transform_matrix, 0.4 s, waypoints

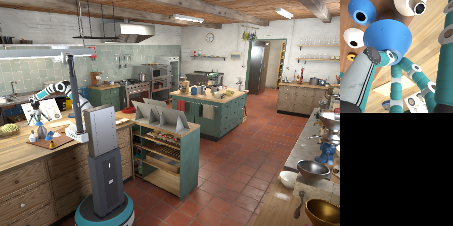R 687 238 216, 19 -5 -98, 95 -23 20, 6, tips 0 -10 146, 99 -32 141, 7 9 146, -7 9 146, -97 -31 142. Base. Camera -1758 1084 975, 59 -75 -30, -78 -62 0
matrix: 0.237 0.952 0.192 0.687 0.972 -0.230 -0.055 0.238 -0.008 0.200 -0.980 0.216; gripper: 0.006; thumb: 0.000 -0.010 0.146; index: 0.099 -0.032 0.141; middle: 0.007 0.009 0.146; ring: -0.007 0.009 0.146; little: -0.097 -0.031 0.142
base: 0.000 0.000 0.000

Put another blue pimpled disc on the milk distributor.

matrix: 0.237 0.945 0.227 0.706 0.971 -0.231 -0.056 0.306 0.000 0.233 -0.972 0.186; gripper: 0.000; thumb: 0.000 -0.006 0.143; index: 0.101 -0.033 0.140; middle: 0.004 0.005 0.143; ring: -0.004 0.006 0.144; little: -0.096 -0.031 0.142
